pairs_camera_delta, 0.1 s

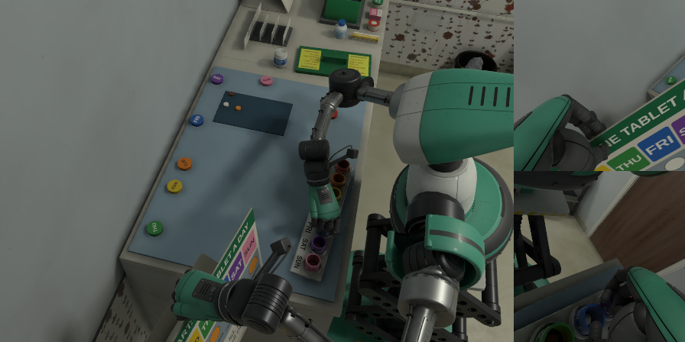R 184 142 1292, -2 61 79, 30 76 -58, 16, tips 17 25 106, 17 69 107, 7 44 74, -10 41 63, -22 39 58. L -100 231 837, -15 55 82, 89 44 -14, 0, tips 14 -39 124, 23 -53 125, 5 -53 124, -10 -43 56, -22 -42 51. Base. Camera 1172, 2 -61 -79

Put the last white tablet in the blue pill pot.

R: position x=-3 y=-13 z=-29 grip=+1 thumb thumb_x=+0 thumb_y=-1 thumb_z=+1 index index_x=+0 index_y=+0 index_z=+0 middle middle_x=+0 middle_y=+0 middle_z=+0 ring ring_x=+0 ring_y=+0 ring_z=+1 little little_x=+0 little_y=+0 little_z=+1 | L: position x=+1 y=-1 z=-1 rotation rx=+0.0 ry=-0.1 rz=+0.0 thumb thumb_x=+0 thumb_y=-11 thumb_z=-4 index index_x=+0 index_y=+6 index_z=-3 middle middle_x=+0 middle_y=+7 middle_z=-4 ring ring_x=+0 ring_y=+0 ring_z=+0 little little_x=+0 little_y=+0 little_z=+0 | base forward=+0 left=+0 turn_left=+0.0
